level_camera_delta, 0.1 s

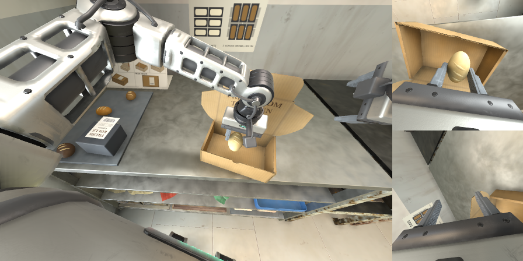R 384 203 275, 26 70 66, -25 71 -66, 80. L 137 358 274, 5 99 13, -93 0 36, 47. Base. Head 19 49. Camera 478, 0 75 66, 100 0 0

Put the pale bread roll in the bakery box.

R500500500 L499510500500500500499 E500500
